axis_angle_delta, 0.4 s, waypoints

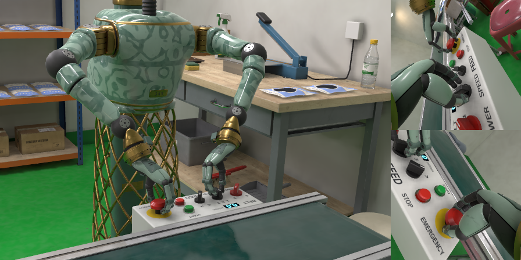R 494 -176 760, 6 2 -100, 94 34 7, 26, tips 14 19 104, 18 58 105, 3 57 105. L 478 -10 767, 29 -1 -96, -32 94 -10, 24, tips 12 -21 105, 18 -57 105, 4 -58 105. Camera 1409 -649 1236, -82 50 -27, 51 86 4

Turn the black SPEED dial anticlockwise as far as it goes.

right position: 0.2 0.0 1.5; rotation: 0.23 -0.97 -0.09 0.3; gripper: 0.5; thumb: 0.3 3.4 -1.4; index: -0.1 -2.3 -0.9; middle: 0.1 -0.9 -0.4
left position: 0.0 0.0 0.0; gripper: 2.4; thumb: 0.0 0.0 -0.1; index: 0.0 0.0 0.0; middle: 0.0 0.0 0.0
